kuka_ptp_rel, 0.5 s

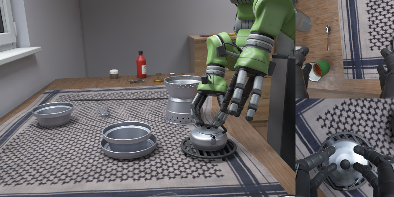R joints -14 -32 60 85 33 -105 124, 491 -95 100, 41 10 -91, 24 -97 0, 32, tips 18 -24 147, 18 24 147, -18 24 147, -18 -24 146. L joints -11 -2 78 38 36 -108 82, 637 81 211, 41 -10 -90, -75 -60 -27, 126, tips 18 74 147, 18 -74 147, -18 -74 147, -18 74 147. Torso joints 694. Camera 1251 417 438, -67 -69 -27, -71 71 -4

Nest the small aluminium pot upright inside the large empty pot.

R: PTP_REL {A1 0.70, A2 0.24, A3 1.96, A4 -0.20, A5 1.46, A6 -3.17, A7 -0.65}
R: GRIP(24.8)
R: SET_thumb({thumb_x 0.0, thumb_y 5.0, thumb_z -0.1})
R: SET_index({index_x 0.0, index_y -4.2, index_z -0.1})
R: SET_middle({middle_x 0.0, middle_y -4.2, middle_z 0.0})
R: SET_ring({ring_x 0.0, ring_y 4.3, ring_z -0.1})
